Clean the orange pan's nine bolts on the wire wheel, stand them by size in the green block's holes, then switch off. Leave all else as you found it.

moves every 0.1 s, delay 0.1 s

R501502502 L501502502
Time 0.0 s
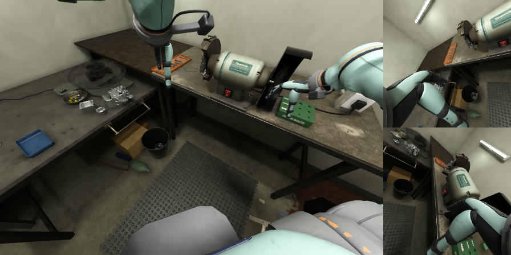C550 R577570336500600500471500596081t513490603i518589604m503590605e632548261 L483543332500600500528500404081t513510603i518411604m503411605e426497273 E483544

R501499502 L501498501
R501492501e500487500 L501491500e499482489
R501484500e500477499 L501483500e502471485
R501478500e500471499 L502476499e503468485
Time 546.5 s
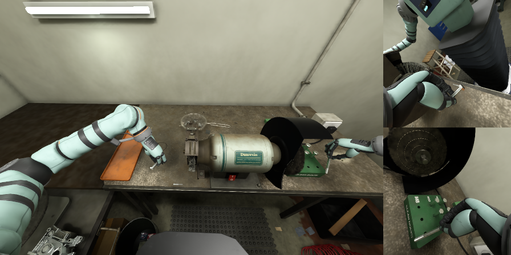C543 R639605319501600503451498587000t512535603i517541604m503550607e632583232 L468610316496600502414496552003t513469605i519454605m504453605e395581287 E502540

L500500498
hold
hold
hold
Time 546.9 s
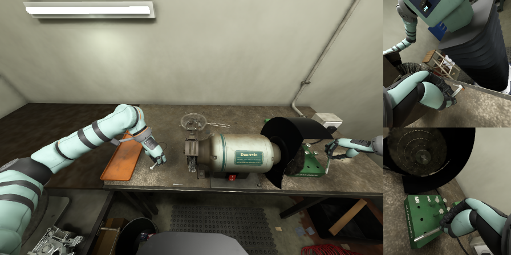C543 R639605319501600503451498587000t512535603i517541604m503550607e632583232 L468609316496600503415495552003t513469605i519454605m504453605e395581287 E502540

hold
hold
L496501504494492498500
L491500508487483495500
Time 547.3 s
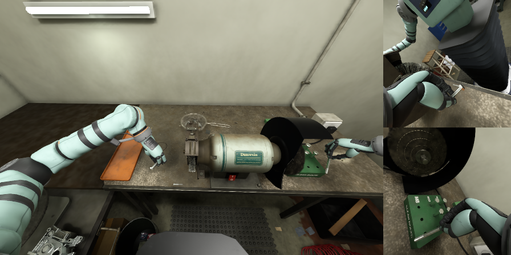C543 R639605319501600503451498587000t512535603i517541604m503550607e632583232 L468609316496600503415495552003t513469605i519454605m504453605e395581287 E502540

L488499509485480493500
L489498509485480493500
L491496509484482493500
L494494508483483493500
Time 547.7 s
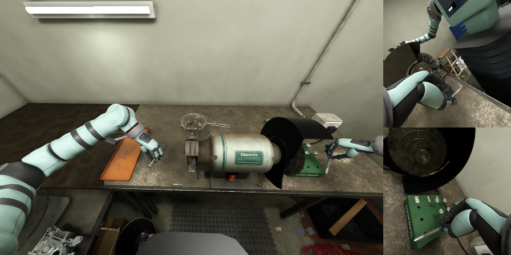C543 R639605319501600503451498587000t512535603i517541604m503550607e632583231 L464608319507598482404512525003t513469605i519454605m504453605e391581283 E502540

L496492507482484493500
L497490507481485493500
L498489506480485492500
L498489506480486492500
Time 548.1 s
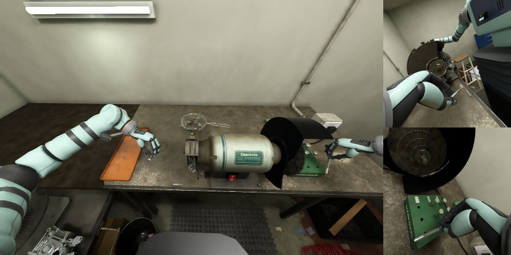C543 R639605319501600503451498587000t512535603i517541604m503550607e632583231 L463604322525588459403525496003t513469605i519454605m504453605e390581282 E502540

L498489506480486492500e498503496
L498489506481485493500e499511493
L498489505481485493500e500515491
L499489504480486492500e501516490
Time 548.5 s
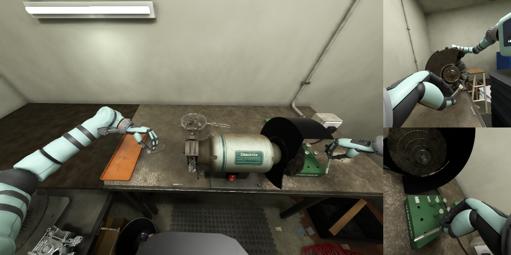C543 R639605319501600503451498587000t512535603i517541604m503550607e632583231 L462598325545568443411530466003t513469605i519454605m504453605e389584279 E502540

L499489504480486492500t502487495i499508497e502516489
L498490504481486492500e502517487
L498490504481485492500e502517486
L499490504480485492500e502517486
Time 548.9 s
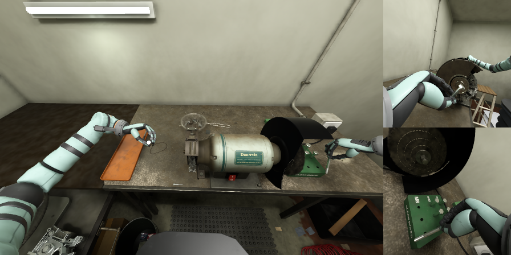C543 R639605319501600503451498587000t512535603i517541604m503550607e632583231 L462592327565544438425526439003t514469605i519453605m504453605e391593274 E502540

L499489504480486492500e503517485
L499489503481486492500e503516485
L499490502482487493500e498509485
L499492502484489494500
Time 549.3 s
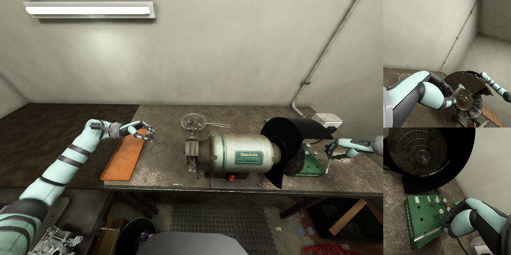C543 R639605319501600503451498587000t512535603i517541604m503550607e632583232 L462586329582517445443512419003t514469604i519453605m504453605e392602267 E502540

L499495502489492495500
L500497501494495497500
L500499500497497498500
L500500499
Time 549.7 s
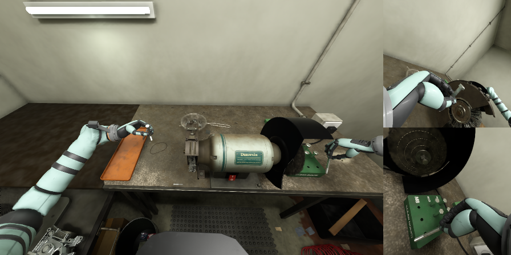C543 R639605319501600503451498587000t512535603i517541604m503550607e633583232 L462583331589502454454500411003t514469604i519453605m504453605e391603262 E502540

hold
hold
hold
hold
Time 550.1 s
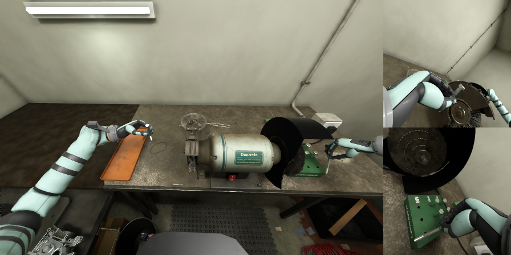C543 R639605319501600503451498587000t512535603i517541604m503550607e632583232 L462582331590501455455499410003t514469604i519453605m504453605e391604262 E502540

hold
hold
hold
hold
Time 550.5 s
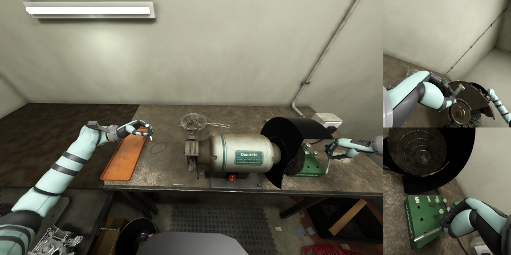C543 R639605319501600503451498587000t512535603i517541604m503550607e632583232 L462582331590501455455499410003t514469604i519453605m504453605e391604262 E502540

hold
hold
hold
hold
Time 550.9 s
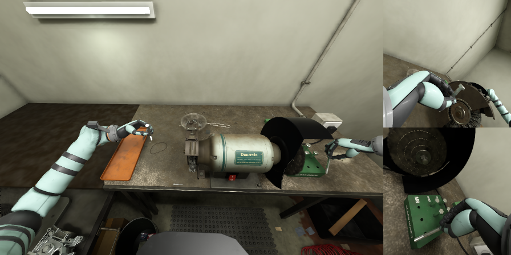C543 R639605319501600503451498587000t512535603i517541604m503550607e632583232 L462582331589501455455500411003t514469604i519453605m504453605e391604262 E502540

hold
hold
hold
hold
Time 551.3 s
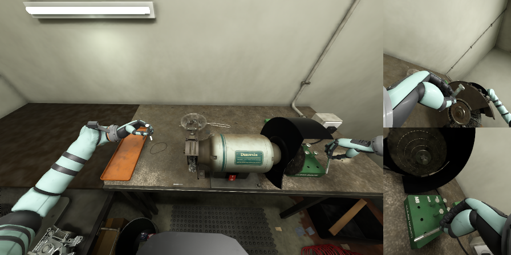C543 R639605319501600503451498587000t512535603i517541604m503550607e632583232 L462582331589501455455500411003t514469604i519453605m504453605e391604262 E502540

hold
hold
hold
hold
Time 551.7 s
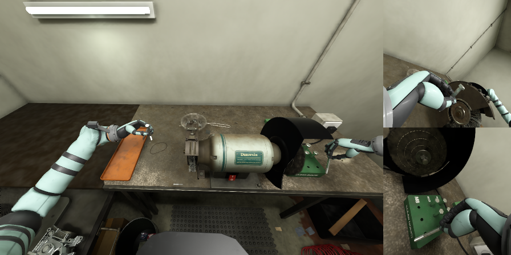C543 R639605319501600503451498587000t512535603i517541604m503550607e632583232 L462582331589501455455500411003t514469604i519453605m504453605e391604262 E502540

hold
hold
hold
hold
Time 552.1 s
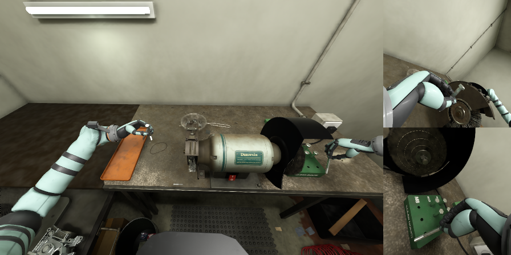C543 R639605319501600503451498587000t512535603i517541604m503550607e632583232 L462582331589501455455500411003t514469604i519453605m504453605e391604262 E502540

hold
hold
hold
hold
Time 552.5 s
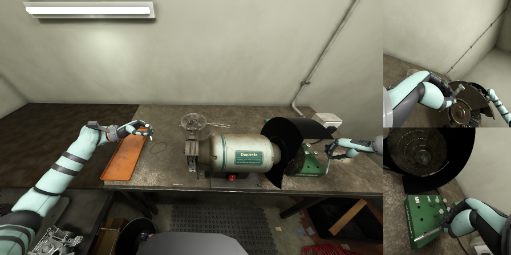C543 R639605319501600503451498587000t512535603i517541604m503550607e632583232 L462582331589501455455500411003t514469604i519453605m504453605e391604262 E502540

hold
hold
hold
hold
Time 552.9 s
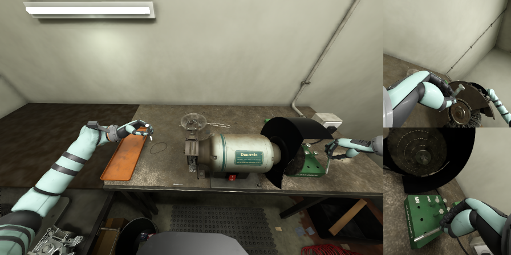C543 R639605319501600503451498587000t512535603i517541604m503550607e632583232 L462582331589501455455500411003t514469604i519453605m504453605e391604262 E502540

hold
hold
hold
hold
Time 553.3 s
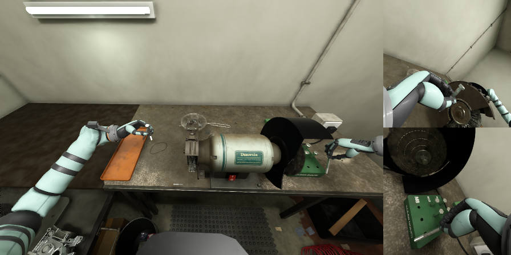C543 R639605319501600503451498587000t512535603i517541604m503550607e632583232 L462582331589501455455500411003t514469604i519453605m504453605e391604262 E502540

hold
hold
hold
hold
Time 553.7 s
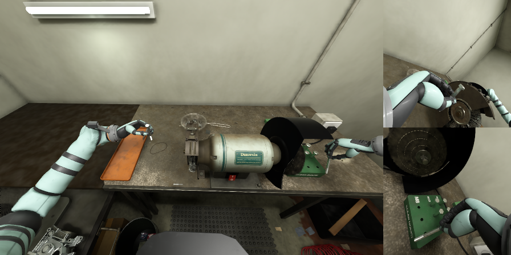C543 R639605319501600503451498587000t512535603i517541604m503550607e632583232 L462582331589501455455500411003t514469604i519453605m504453605e391604262 E502540

hold
hold
hold
hold
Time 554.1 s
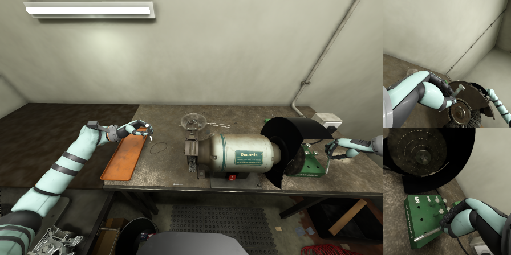C543 R639605319501600503451498587000t512535603i517541604m503550607e632583232 L462582331589501455455500411003t514469604i519453605m504453605e391604262 E502540

hold
hold
hold
hold
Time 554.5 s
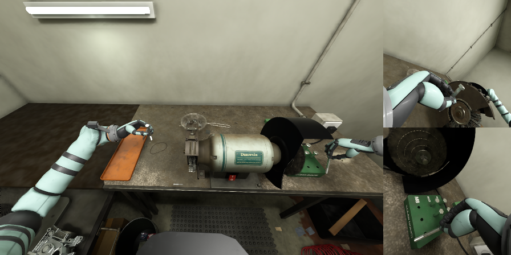C543 R639605319501600503451498587000t512535603i517541604m503550607e632583232 L462582331589501455455500411003t514469604i519453605m504453605e391604262 E502540

hold
hold
hold
hold
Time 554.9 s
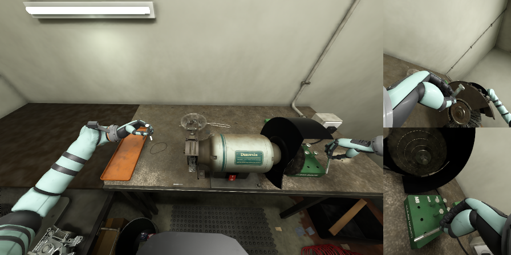C543 R639605319501600503451498587000t512535603i517541604m503550607e632583232 L462582331589501455455500411003t514469604i519453605m504453605e391604262 E502540

hold
hold
hold
hold
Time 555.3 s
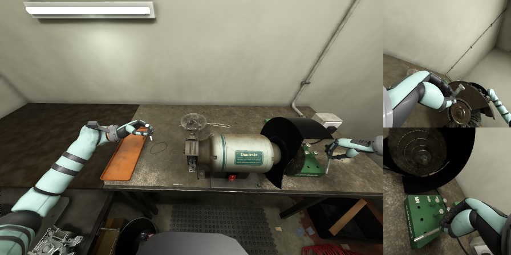C543 R639605319501600503451498587000t512535603i517541604m503550607e632583232 L462582331589501455455500411003t514469604i519453605m504453605e391604262 E502540

hold
hold
hold
hold
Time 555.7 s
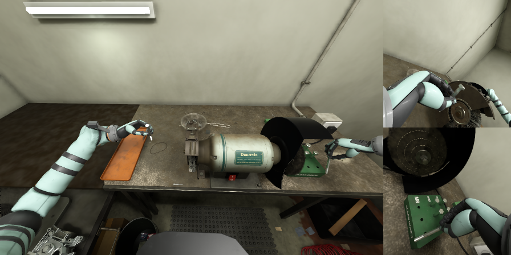C543 R639605319501600503451498587000t512535603i517541604m503550607e632583232 L462582331589501455455500411003t514469604i519453605m504453605e391604262 E502540

hold
hold
hold
hold
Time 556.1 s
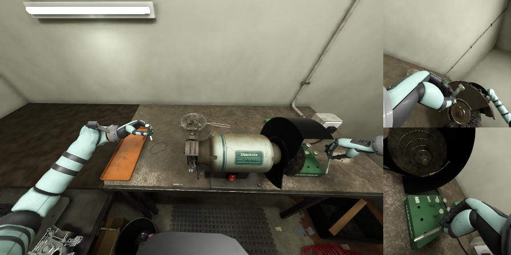C543 R639605319501600503451498587000t512535603i517541604m503550607e632583232 L462582331589501455455500411003t514469604i519453605m504453605e391604262 E502540

hold
R500500499502500500500
R500500498503500500500
R500500498505500500500
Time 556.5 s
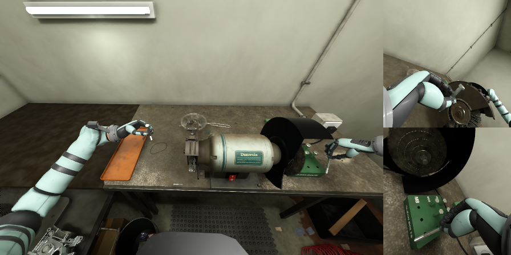C543 R639605319501600504451497587000t512535603i517541604m503550607e632583231 L462582331589501455455500411003t514469604i519453605m504453605e391604262 E502540

R500499498508500500500
R500498497510500500500
R501498496511500500500
R501499497512500500500
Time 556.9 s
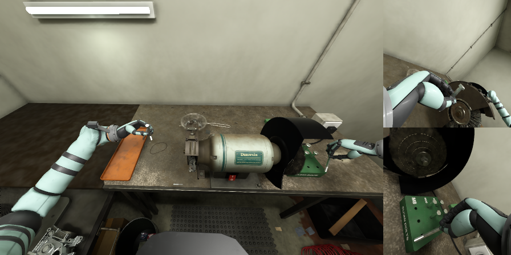C543 R639604319501599515451487586000t512535603i517541604m503550607e631588228 L462582331589501455455500411003t514469604i519453605m504453605e391604262 E502540

R500500497513500500500
R500502496514500500500
R501503496514500500500
R501503496512500500500
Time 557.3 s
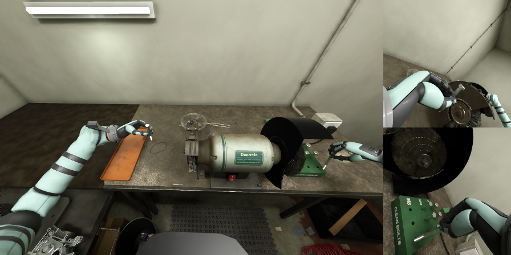C543 R639603318501594534451470582000t512535603i517541604m503550607e626597223 L462582331589501455455500411003t514469604i519453605m504453605e391604262 E502540

R500504497511500500500
R500505497510500500500e487516499
R500504498509500500500e489513500
R500504498507500500500
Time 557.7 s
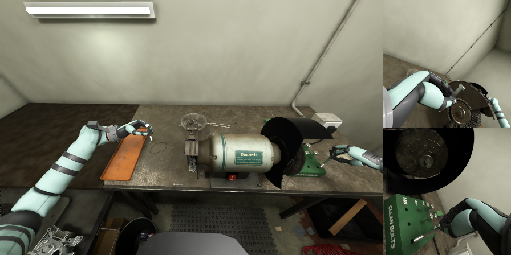C543 R639604317501586550451457576000t512535603i517541604m503550607e619606221 L462582331589501455455500411003t514469604i519453605m504453605e391604262 E502540

R501503499504500500500
R501502499
hold
hold
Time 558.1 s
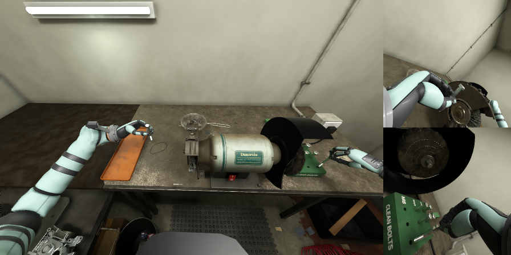C543 R639605317501583556451451573000t512535603i517541604m503550607e616609221 L462582331589501455455500411003t514469604i519453605m504453605e391604262 E502540

hold
hold
hold
hold
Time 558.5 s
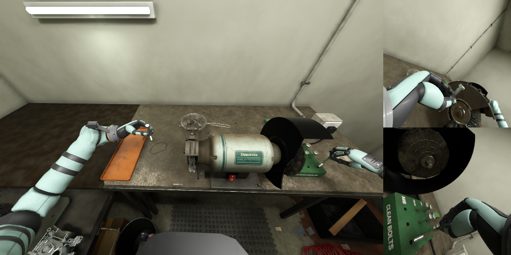C543 R639605317501583556451452573000t512535603i517541604m503550607e616609221 L462582331589501455455500411003t514469604i519453605m504453605e391604262 E502540

hold
hold
hold
hold
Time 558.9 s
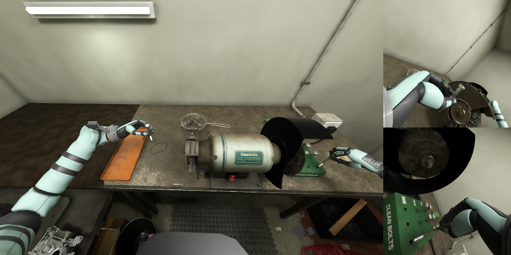C543 R639605317501583556451452573000t512535603i517541604m503550607e616609221 L462582331589501455455500411003t514469604i519453605m504453605e391604262 E502540

hold
hold
hold
hold
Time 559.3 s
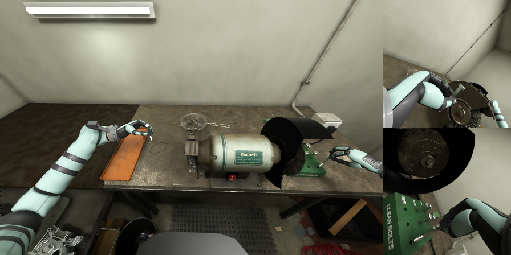C543 R639605317501583556451452573000t512535603i517541604m503550607e616609221 L462582331589501455455500411003t514469604i519453605m504453605e391604262 E502540

hold
hold
hold
hold
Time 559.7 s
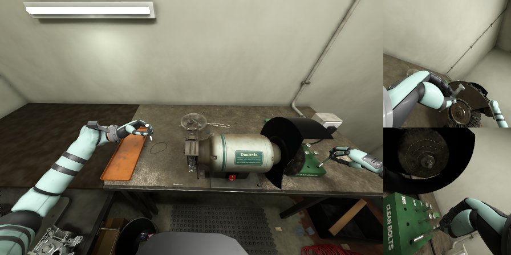C543 R639605317501583556451452573000t512535603i517541604m503550607e616609221 L462582331589501455455500411003t514469604i519453605m504453605e391604262 E502540

hold
hold
hold
hold
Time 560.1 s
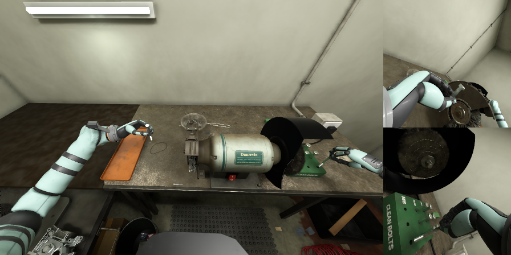C543 R639605317501583556451452573000t512535603i517541604m503550607e616609221 L462582331589501455455500411003t514469604i519453605m504453605e391604262 E502540

hold
hold
hold
hold
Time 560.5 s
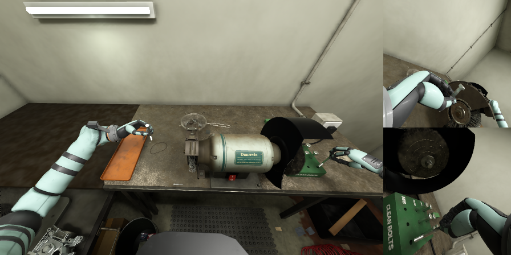C543 R639605317501583556451452573000t512535603i517541604m503550607e616609221 L462582331589501455455500411003t514469604i519453605m504453605e391604262 E502540

hold
hold
hold
hold
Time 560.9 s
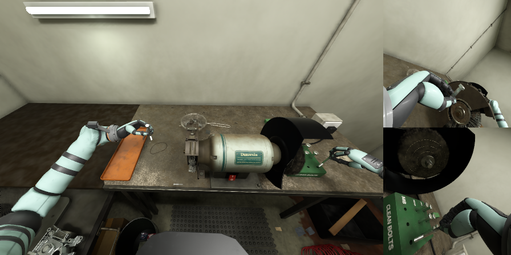C543 R639605317501583556451452573000t512535603i517541604m503550607e616609221 L462582331589501455455500411003t514469604i519453605m504453605e391604262 E502540

hold
hold
hold
hold
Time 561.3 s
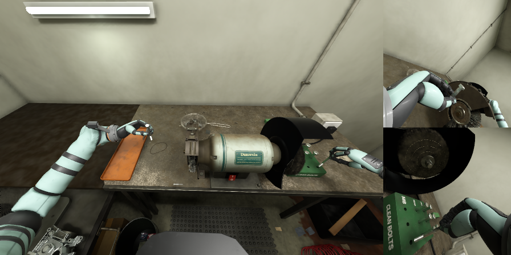C543 R639605317501583556451452573000t512535603i517541604m503550607e616609221 L462582331589501455455500411003t514469604i519453605m504453605e391604262 E502540

hold
hold
hold
hold
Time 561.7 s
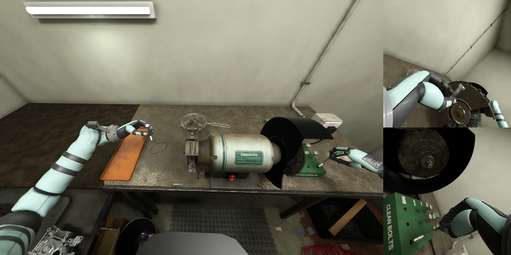C543 R639605317501583556451452573000t512535603i517541604m503550607e616609221 L462582331589501455455500411003t514469604i519453605m504453605e391604262 E502540

hold
hold
hold
hold
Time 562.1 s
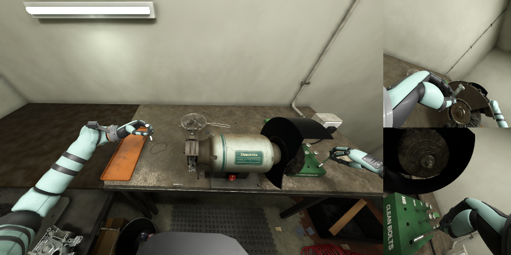C543 R639605317501583556451452573000t512535603i517541604m503550607e616609221 L462582331589501455455500411003t514469604i519453605m504453605e391604262 E502540

hold
hold
hold
hold
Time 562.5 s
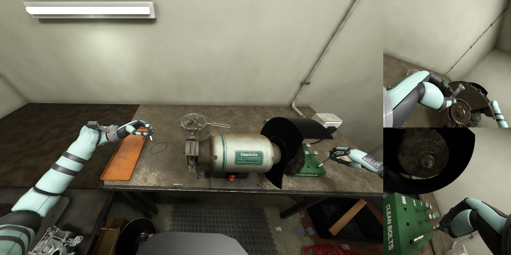C543 R639605317501583556451452573000t512535603i517541604m503550607e616609221 L462582331589501455455500411003t514469604i519453605m504453605e391604262 E502540

hold
hold
hold
hold
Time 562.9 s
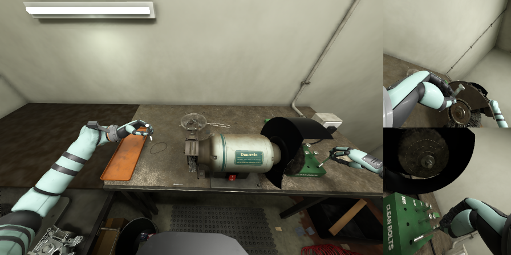C543 R639605317501583556451452573000t512535603i517541604m503550607e616609221 L462582331589501455455500411003t514469604i519453605m504453605e391604262 E502540

hold
hold
hold
R500503500
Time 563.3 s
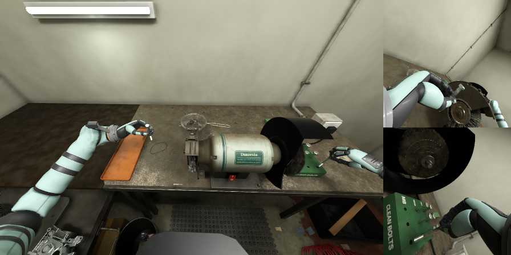C543 R639605317501583556451452573000t512535603i517541604m503550607e616609221 L462582331589501455455500411003t514469604i519453605m504453605e391604262 E502540

R500505500
R501505500
R501504500
R500504500
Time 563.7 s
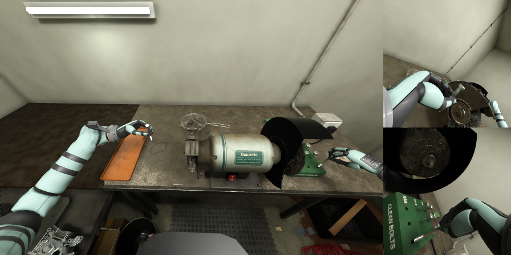C543 R639606317501583556451452573000t512535603i517541604m503550607e615609221 L462582331589501455455500411003t514469604i519453605m504453605e391604262 E502540

hold
R501502499
hold
hold
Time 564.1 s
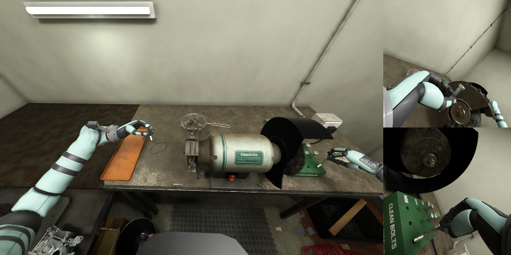C543 R639607317501583556451452573000t512535603i517541604m503550607e615610221 L462582331589501455455500411003t514469604i519453605m504453605e391604262 E502540

hold
hold
hold
Lt500487495m500503499
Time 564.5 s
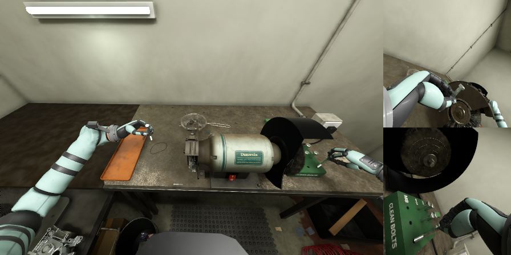C543 R639607317501583556451452573000t512535603i517541604m503550607e615610221 L462582331589501455455500411003t514469604i519453605m504453605e391604262 E502540

hold
hold
hold
hold
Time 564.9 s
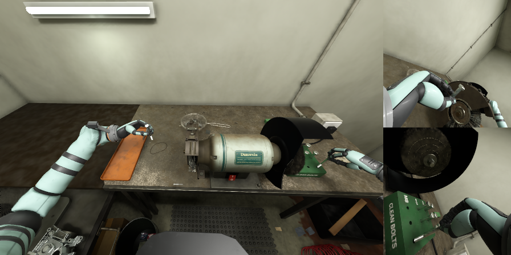C543 R639607317501583556451452573000t512535603i517541604m503550607e615610221 L462582331589501455455500411003t513468604i519453605m504452605e391604262 E502540

hold
hold
hold
hold
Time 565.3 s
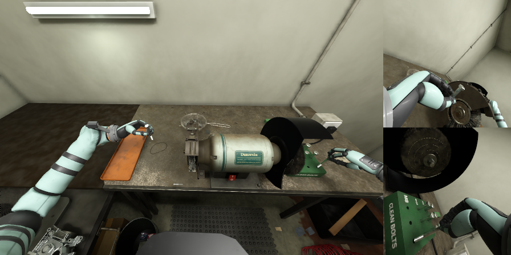C543 R639607317501583556451452573000t512535603i517541604m503550607e615610221 L462582331589501455455500411003t513468604i519453605m504452606e391604262 E502540

hold
hold
hold
Lt502487495m500504498
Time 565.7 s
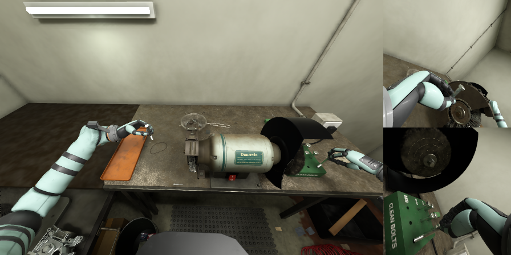C543 R639607317501583556451452573000t512535603i517541604m503550607e615610221 L462582331589501455455500411003t513468604i519453605m504452606e391604262 E502540

hold
hold
hold
hold
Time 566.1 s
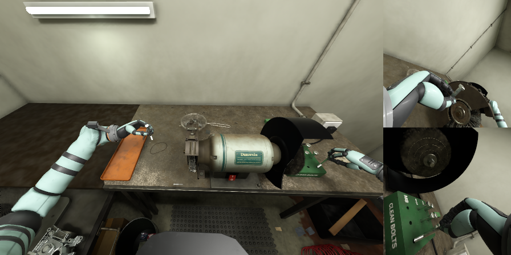C543 R639607317501583556451452573000t512535603i517541604m503550607e615610221 L462582331589501455455500411003t513468604i519453605m504452605e391604262 E502540

hold
hold
hold
hold
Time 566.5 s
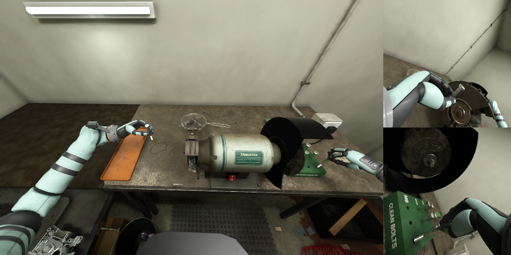C543 R639607317501583556451452573000t512535603i517541604m503550607e615610221 L462582331589501455455500411003t513468604i519453605m504452605e391604262 E502540

hold
hold
hold
hold
